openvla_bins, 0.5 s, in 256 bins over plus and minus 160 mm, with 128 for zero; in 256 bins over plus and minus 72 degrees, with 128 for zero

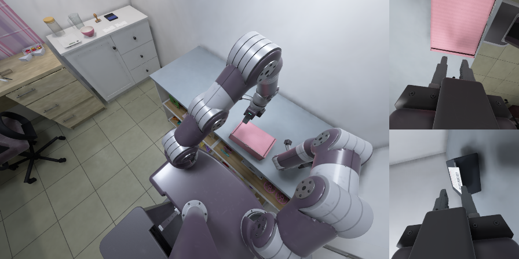R 611 141 686, 93 -5 37, -30 49 82, 30. L 290 -58 716, 0 45 89, -66 67 -33, 30. Base. Camera 787, 0 -45 -89

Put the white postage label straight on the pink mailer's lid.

152 129 149 133 145 119 69 128 128 128 128 128 128 80 128 128 128
